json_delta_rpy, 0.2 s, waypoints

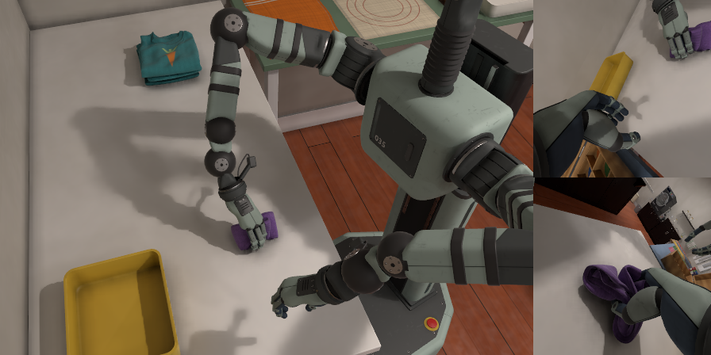R 422 -106 12, 0 0 -100, -9 100 0, 24, tips 14 36 99, 17 69 106, 3 76 105, -10 76 102. L 474 154 138, 1 0 -100, -77 64 -1, 31, tips 12 -18 104, 18 -61 105, 3 -61 106, -11 -61 102. Base. Camera 739 475 1001, -34 -55 -76, -85 53 0

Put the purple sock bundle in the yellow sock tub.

{"right": {"position": {"x": 0.2, "y": -1.4, "z": -2.9}, "rotation": {"roll": -0.7, "pitch": 0.1, "yaw": 0.1}, "grip": 0.00, "thumb": {"thumb_x": -0.1, "thumb_y": 9.7, "thumb_z": -1.3}, "index": {"index_x": 0.0, "index_y": -11.9, "index_z": -2.4}, "middle": {"middle_x": 0.0, "middle_y": -8.2, "middle_z": -0.5}, "ring": {"ring_x": 0.1, "ring_y": -10.2, "ring_z": 0.0}}, "left": {"position": {"x": 0.1, "y": 0.7, "z": -0.2}, "rotation": {"roll": 0.1, "pitch": 0.3, "yaw": -0.7}, "thumb": {"thumb_x": 0.0, "thumb_y": 0.4, "thumb_z": 0.0}, "index": {"index_x": 0.2, "index_y": -0.4, "index_z": 0.2}, "middle": {"middle_x": -0.1, "middle_y": 0.0, "middle_z": -0.8}, "ring": {"ring_x": -0.8, "ring_y": 1.2, "ring_z": 0.9}}, "base": {"forward": 0.0, "left": -0.2, "turn_left": 0.0}}
